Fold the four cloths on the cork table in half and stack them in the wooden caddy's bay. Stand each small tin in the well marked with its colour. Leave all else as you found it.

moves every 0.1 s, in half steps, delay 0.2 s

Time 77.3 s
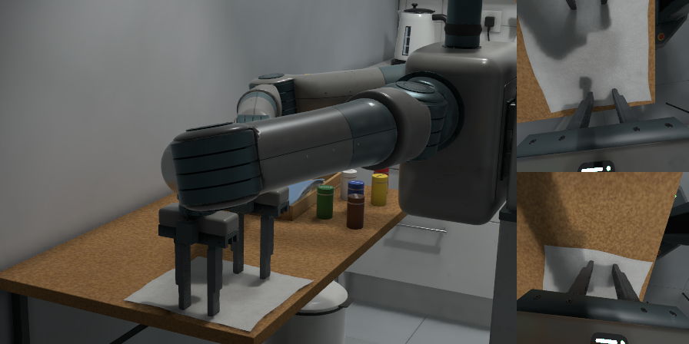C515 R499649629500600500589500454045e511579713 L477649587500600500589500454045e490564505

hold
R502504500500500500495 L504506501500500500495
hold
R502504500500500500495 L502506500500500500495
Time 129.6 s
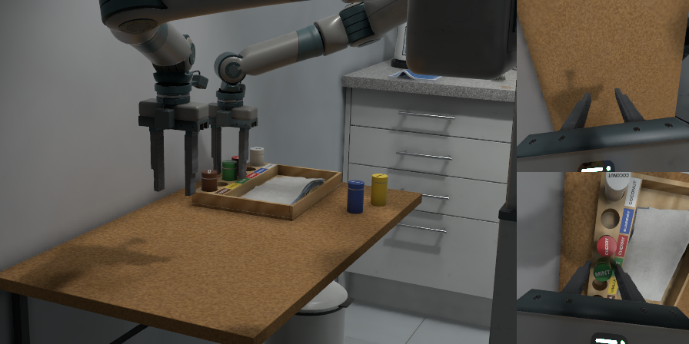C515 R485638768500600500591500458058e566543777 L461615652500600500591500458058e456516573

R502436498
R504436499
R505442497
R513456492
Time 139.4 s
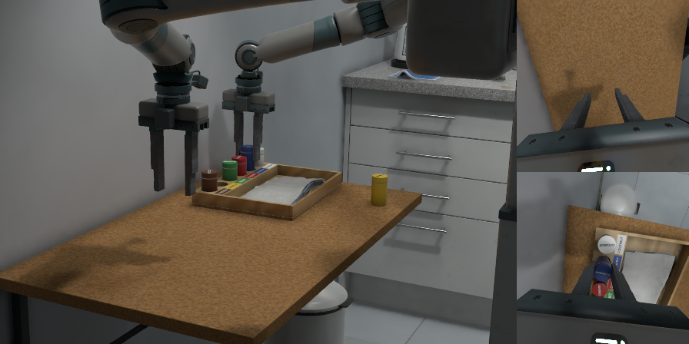C515 R496635792500600500591500458037e577540784 L461615652500600500591500458058e456516573

R500514498
R503508496
hold
hold
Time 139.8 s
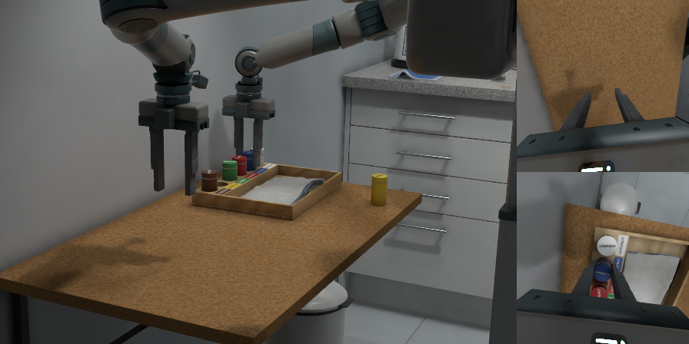C515 R496638792500600500591500459037e576540784 L461615652500600500591500458058e456516573

R500500498500500500521
hold
hold
hold
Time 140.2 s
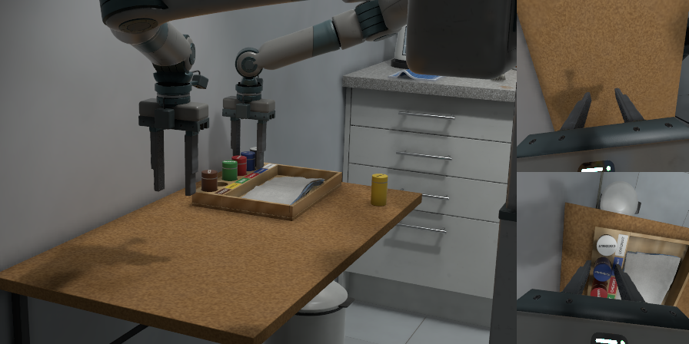C515 R496638792500600500591500459058e576541783 L461615652500600500591500458058e456516573

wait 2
R502494498
R502480498
R502464498
R502444498
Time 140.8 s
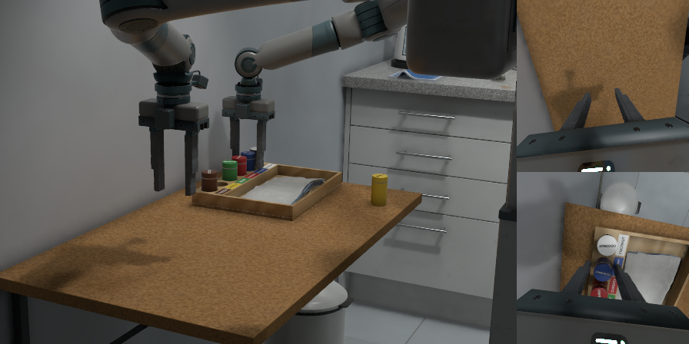C515 R496638792500600500591500458058e576541783 L461615652500600500591500458058e456516573

R505434497
R505436497
R507444497
R514456490
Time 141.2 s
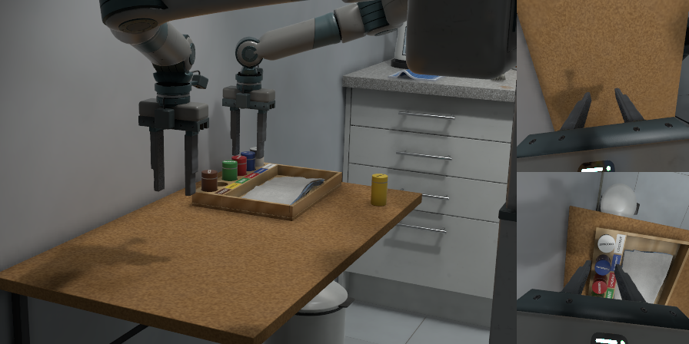C515 R496629792500600500591500458058e578536786 L461615652500600500591500458058e456516573

R529468482
R551476471
R572482460e561486525
R594486449e579482529
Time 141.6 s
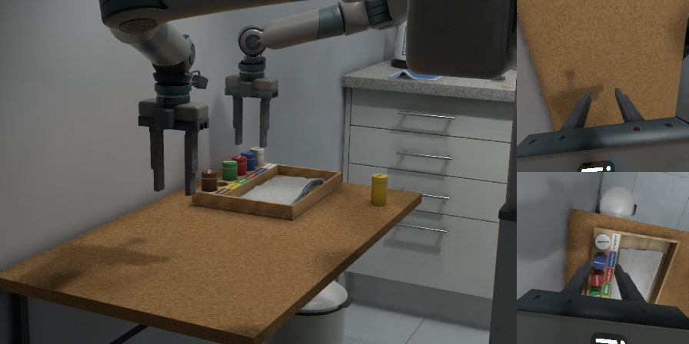C515 R498624790500600501591500458058e581534788 L461615652500600500591500458058e456516573

R612488439
R623490431
R630490428
R628492427
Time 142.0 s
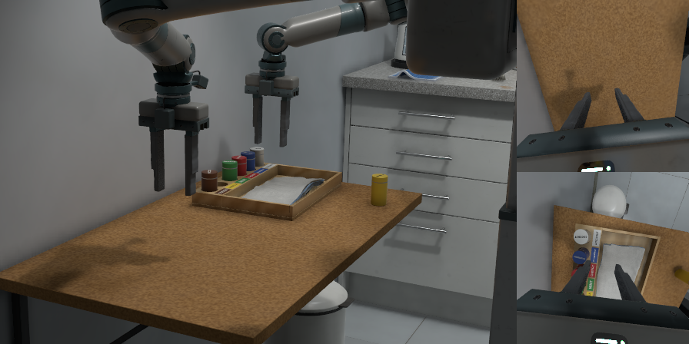C515 R515621781499600501591501458058e597531793 L461615652500600500591500458058e456516573

R625494431
R621498432
R621500432
R623504429
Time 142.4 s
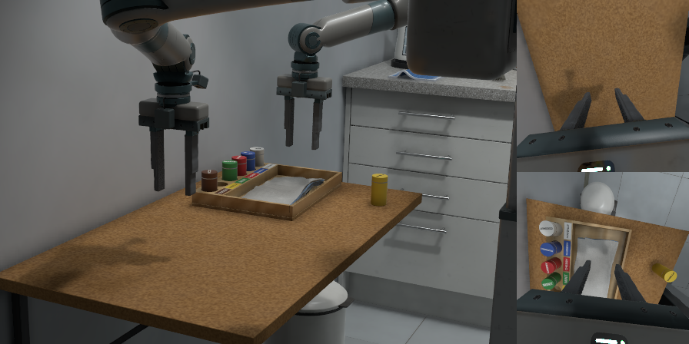C515 R534621771499600501591501458058e613529796 L461615652500600500591500458058e456516573

R630506428
R630508426
R628510427
R617512432
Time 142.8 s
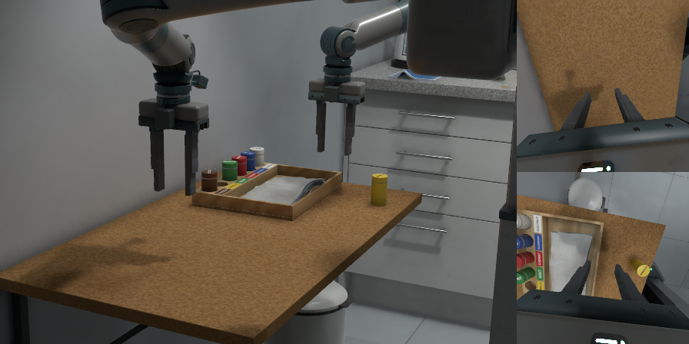C515 R554622760500600501591501458058e626527796 L461615652500600500591500458058e456516573

R605514440e553486495
R581516453
R559518466
R535524479
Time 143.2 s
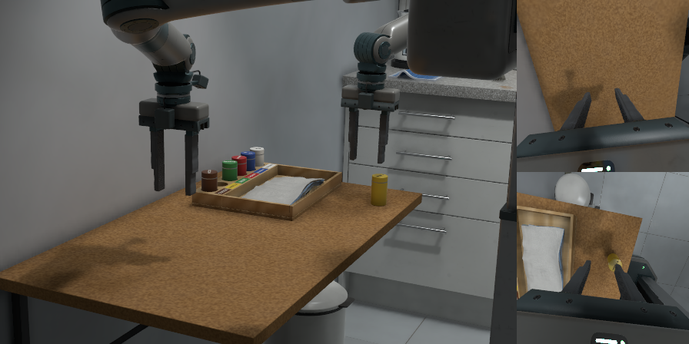C515 R571624750500600501591501458058e636525795 L461615652500600500591500458058e456516573

R520530489
R509538493
R503544496
R500548498
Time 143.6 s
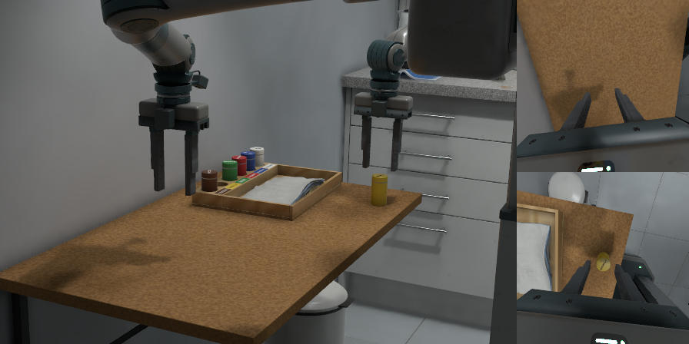C515 R575629747500600500591500458058e637527794 L461615652500600500591500458058e456516573

R500550498
R500546498
R502538498
R502524498
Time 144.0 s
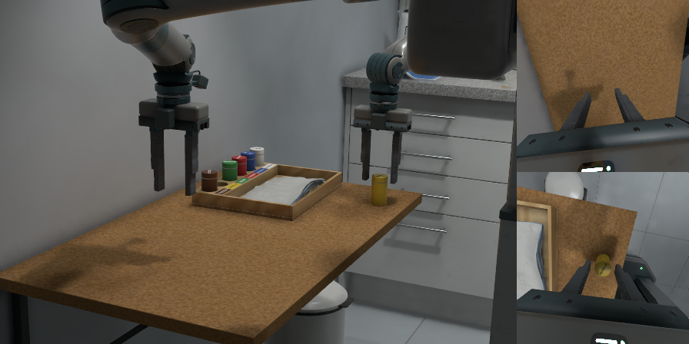C515 R575637748500600500591500458058e635531793 L461615652500600500591500458058e456516573

R500512498
hold
hold
hold
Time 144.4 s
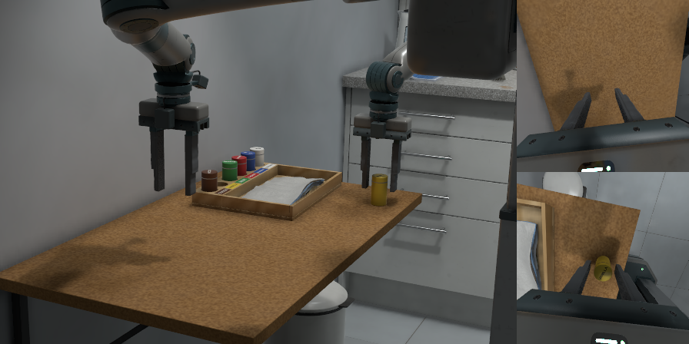C515 R575640747500600500591500458058e635532793 L461615652500600500591500458058e456516573

R502498498500500500494
hold
R502498498500500500494
hold
R500498498500500500494
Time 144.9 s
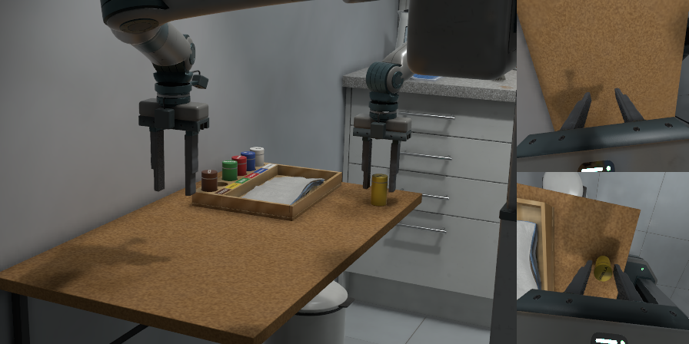C515 R575640747500600500591500458046e635532793 L461615652500600500591500458058e456516573

hold
R500498498500500500494
hold
R500498498500500500494
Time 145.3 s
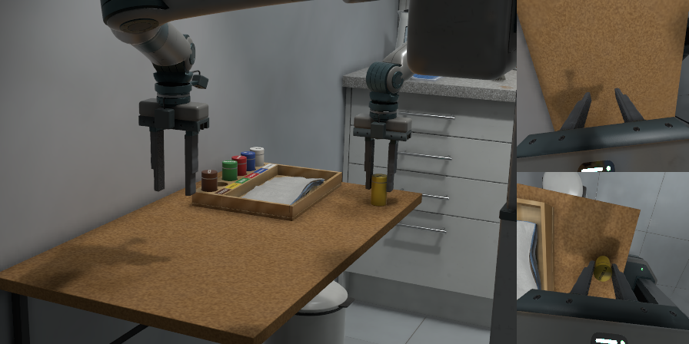C515 R575640747500600500591500458037e635532793 L461615652500600500591500458058e456516573

hold
R502498498500500500494
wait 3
R500482498
R500464498
R498444498
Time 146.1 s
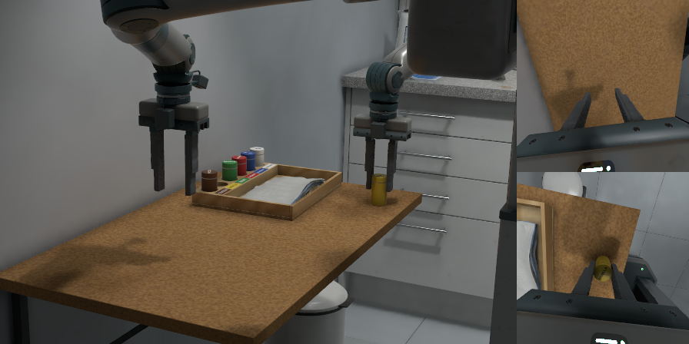C515 R575640747500600500591500458037e635532793 L461615652500600500591500458058e456516573

R498434498
R496426497
R498426498
R496432497
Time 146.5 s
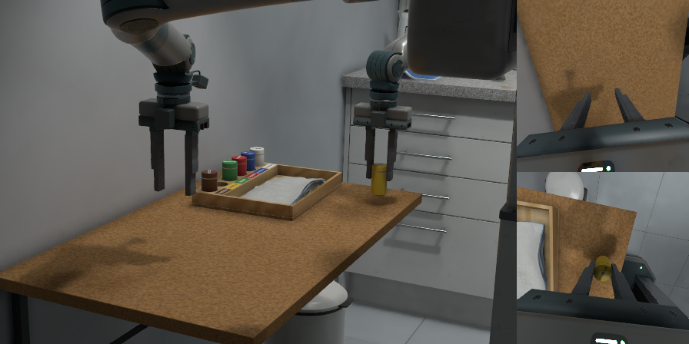C515 R575631747500600500591500458037e637528794 L461615652500600500591500458058e456516573

R494444499
R488456500
R478466501
R459474502
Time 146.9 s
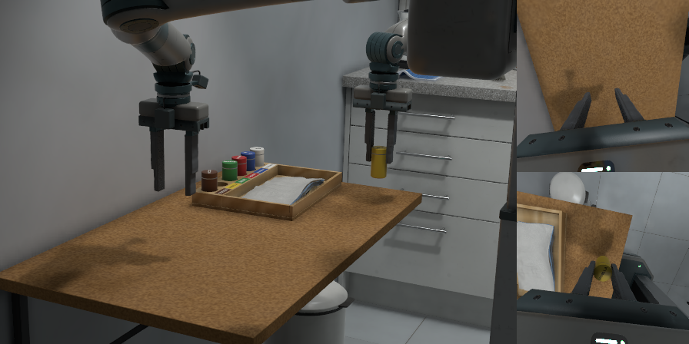C515 R574622748500600500591500458037e638525794 L461615652500600500591500458058e456516573

R439478501
R421482503
R404482505e414520506
R392484505
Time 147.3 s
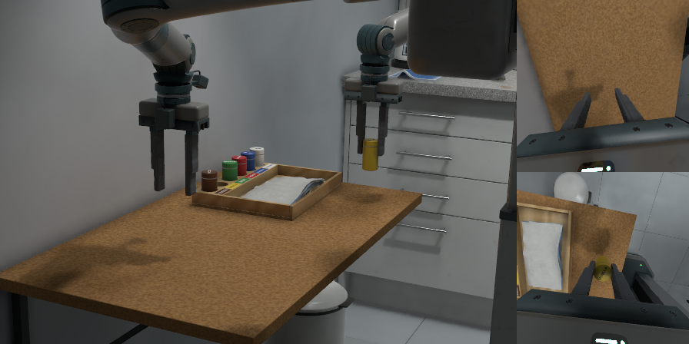C515 R566618748500600500591500458037e632526795 L461615652500600500591500458058e456516573

R382484507
R376486507
R374486508
R374490506
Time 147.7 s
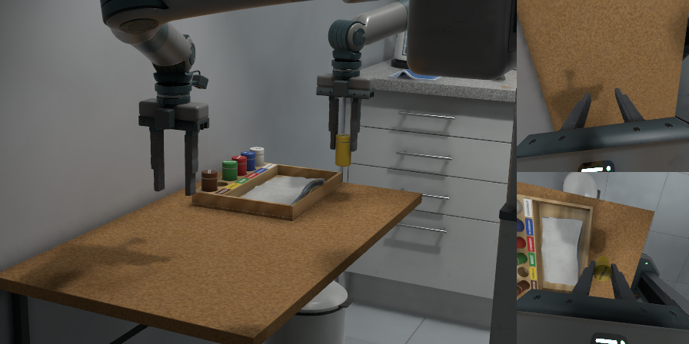C515 R551616750501600500591499458037e621528796 L461615652500600500591500458058e456516573

R376492507502500502500
R376496507
R372498508
R363500509e385510469
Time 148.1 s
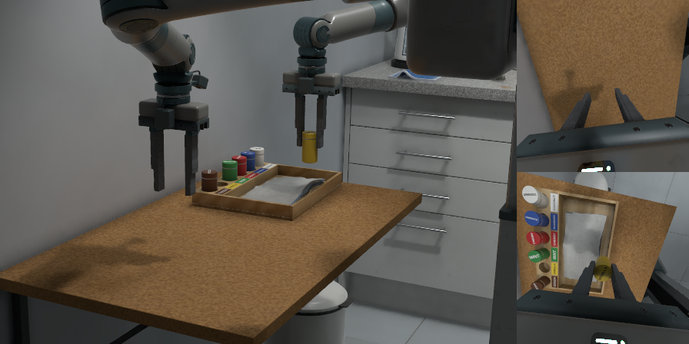C515 R528615751500600500591499458037e601532794 L461615652500600500591500458058e456516573

R355502508
R349506509
R349508509
R359510508
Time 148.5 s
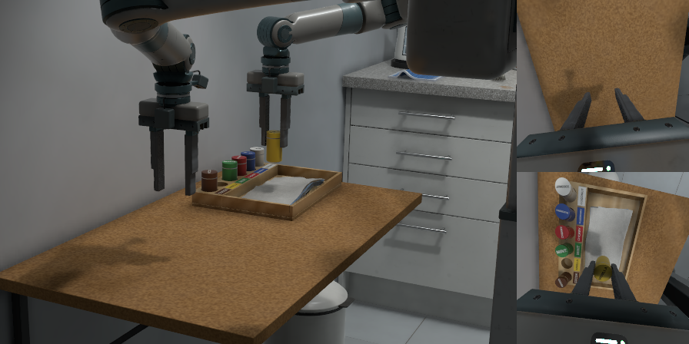C515 R506616753501600500591499458037e582534788 L461615652500600500591500458058e456516573

R376512508
R402514506
R429516504
R457522502
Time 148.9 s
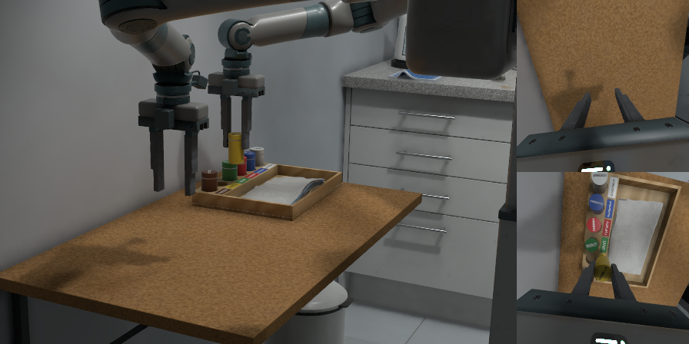C515 R485618755501600500591499458037e565536780 L461615652500600500591500458058e456516573

R480528501
R494538501
R498544500
R500544500
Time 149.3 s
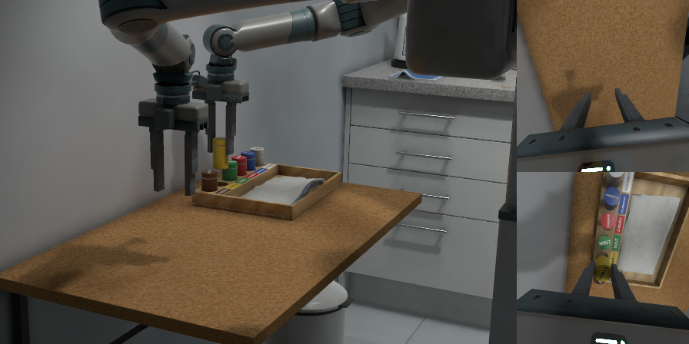C515 R479622755500600500591500458037e561538776 L461615652500600500591500458058e456516573

R500538500
R502526500
hold
hold
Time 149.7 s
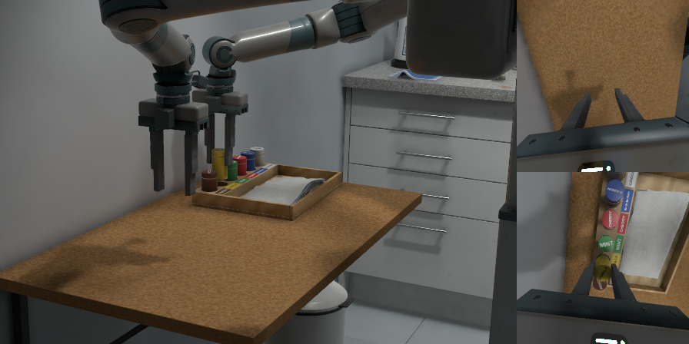C515 R479629755500600500591500458037e560542775 L461615652500600500591500458058e456516573

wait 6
R502500500
R502506500
R502514500
R502520498e489506490
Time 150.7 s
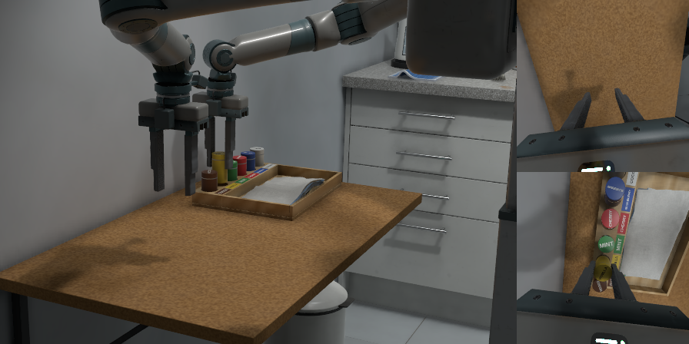C515 R479630756500600500591500458037e560542774 L461615652500600500591500458058e456516573

R502524498
R502526498
R502526500
R502524500
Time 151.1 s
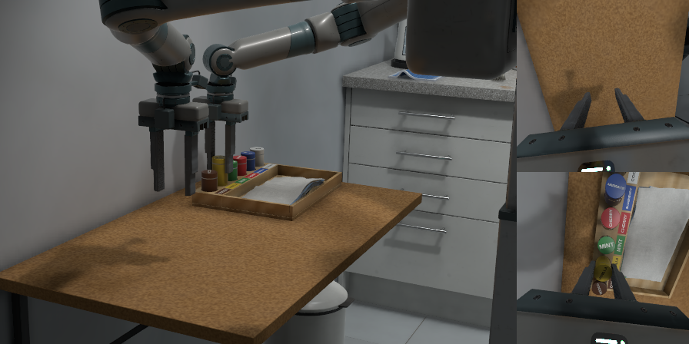C515 R479633756500600500591500458037e560543773 L461615652500600500591500458058e456516573

R502520498
R502516498
hold
hold
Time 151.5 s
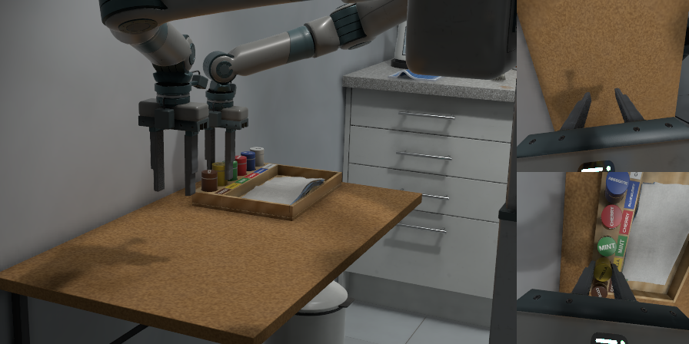C515 R479637756500600500591500458037e560545772 L461615652500600500591500458058e456516573

R502500500
hold
hold
R502500500500500500540
R502500500500500500540
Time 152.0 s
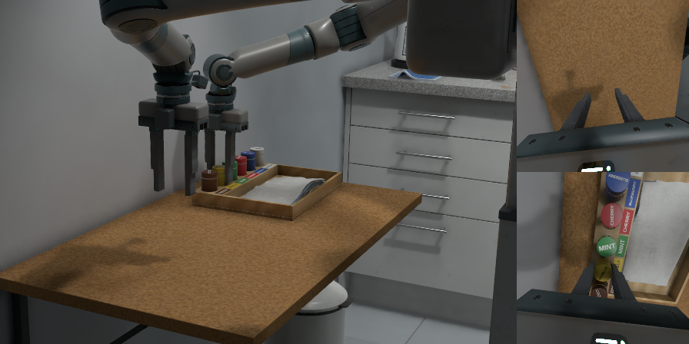C515 R479638756500600500591500458037e560545772 L461615652500600500591500458058e456516573

R502500500500500500526
hold
R502496498
hold
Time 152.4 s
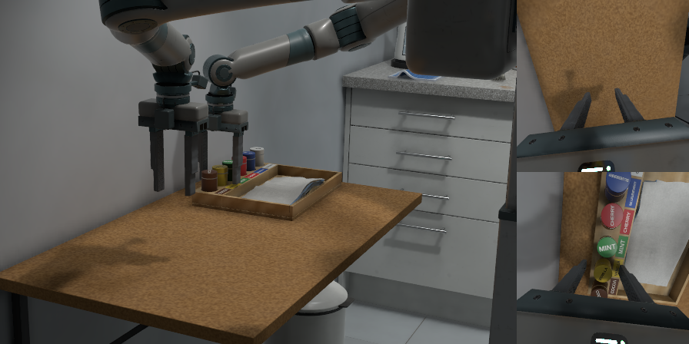C515 R479638756500600500591500458080e560546772 L461615652500600500591500458058e456516573

R502488498
R502474500
R502454500
R502438500
R504432499
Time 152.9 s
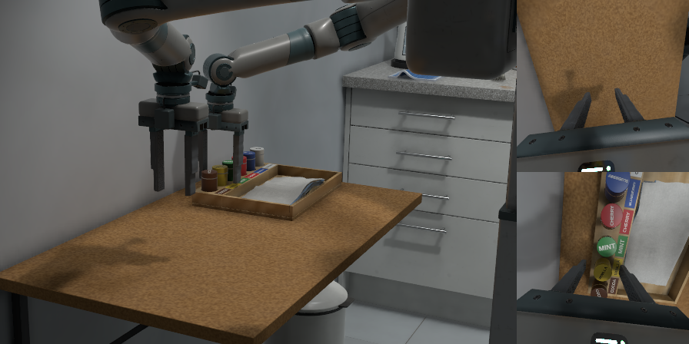C515 R479636756500600500591500458080e560544773 L461615652500600500591500458058e456516573

R504432499
R510438499
R520446503
R535454507
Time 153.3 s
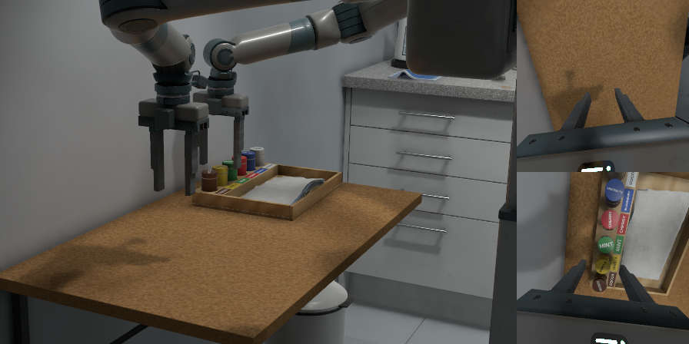C515 R479626756500600500591500458080e561540776 L461615652500600500591500458058e456516573

R555460512
R576464519e561478543
R596466522e578476549
R611468526e593472554
